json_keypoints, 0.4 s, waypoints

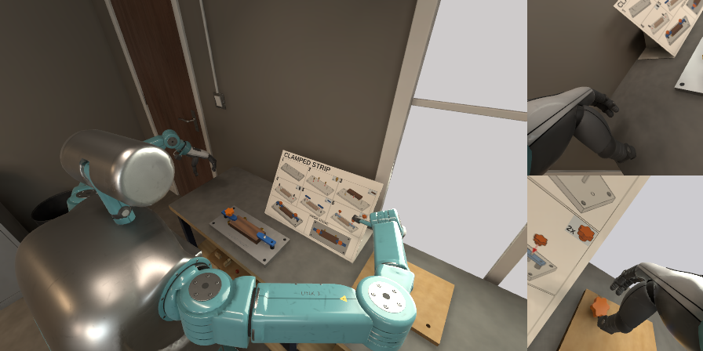R 623 -469 75, 0 0 -100, 94 -35 0, 52, tips 15 13 124, 24 80 125, 6 81 125. L 567 355 150, -1 0 -100, -90 44 1, 69, tips 15 -5 125, 24 -88 126, 7 -88 126. Base. Camera -19 -474 760, 64 52 -56, 58 -81 -7
{"right": {"points": [622.8, -469.4, 195.0, 589.0, -456.8, 75.0, 656.7, -481.7, 75.0], "thumb": [14.8, 13.3, 124.1], "index": [23.7, 80.3, 125.1], "middle": [6.5, 80.5, 125.3]}, "left": {"points": [567.8, 355.0, 270.3, 527.5, 374.8, 150.6, 606.9, 335.6, 150.1], "thumb": [15.2, -4.7, 124.7], "index": [23.8, -88.3, 125.8], "middle": [6.7, -88.2, 125.6]}, "base": [0.0, 0.0, 0.000]}

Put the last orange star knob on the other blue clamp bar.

{"right": {"points": [623.6, -467.3, 161.7, 590.2, -455.0, 41.6, 657.7, -479.7, 41.8], "thumb": [14.4, 13.3, 124.1], "index": [23.7, 80.1, 125.0], "middle": [6.3, 80.4, 125.6]}, "left": {"points": [567.9, 355.1, 270.1, 527.6, 374.9, 150.3, 606.9, 335.7, 149.9], "thumb": [15.0, -5.1, 124.7], "index": [23.8, -88.5, 125.8], "middle": [6.7, -88.4, 125.7]}}
